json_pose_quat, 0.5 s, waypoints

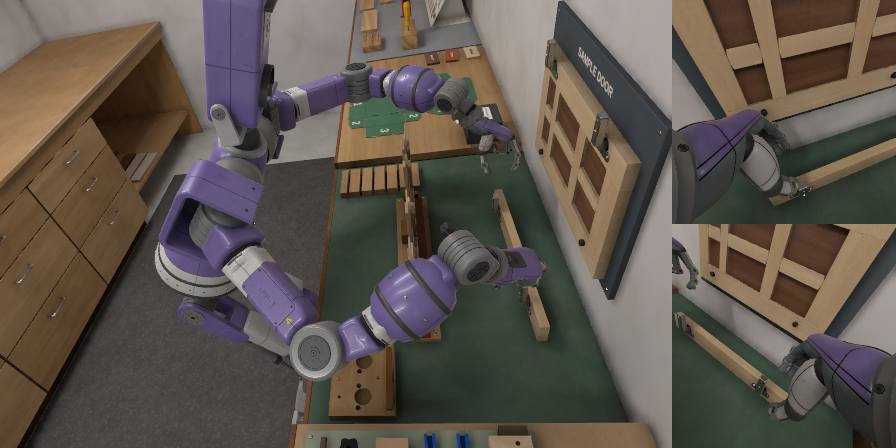R 624 -209 164, 3 24 -97, 96 27 10, 47, tips 15 16 124, 24 78 125, 6 77 125, -10 40 66. L 664 154 166, 2 -39 -92, -100 -3 -1, 43, tips 15 -18 124, 24 -75 125, 7 -76 125, -10 -40 66. Base. Camera 457 -807 908, -19 72 -67, 98 8 -19
{"right": {"position": [0.624, -0.209, 0.164], "rotation": [0.060, -0.597, -0.793, -0.106], "gripper": 0.047, "thumb": [0.015, 0.016, 0.124], "index": [0.024, 0.078, 0.125], "middle": [0.006, 0.077, 0.125], "ring": [-0.010, 0.040, 0.066]}, "left": {"position": [0.664, 0.154, 0.166], "rotation": [0.137, 0.702, -0.684, 0.145], "gripper": 0.043, "thumb": [0.015, -0.018, 0.124], "index": [0.024, -0.075, 0.125], "middle": [0.007, -0.076, 0.125], "ring": [-0.010, -0.040, 0.066]}, "base": [0.000, 0.000, 0.000]}

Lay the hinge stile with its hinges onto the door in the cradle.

{"right": {"position": [0.685, -0.230, 0.083], "rotation": [0.157, -0.681, -0.700, -0.150], "gripper": 0.043, "thumb": [0.015, 0.018, 0.125], "index": [0.023, 0.076, 0.126], "middle": [0.006, 0.076, 0.125], "ring": [-0.010, 0.041, 0.067]}, "left": {"position": [0.673, 0.187, 0.084], "rotation": [0.151, 0.702, -0.679, 0.155], "thumb": [0.015, -0.017, 0.124], "middle": [0.006, -0.076, 0.125]}}
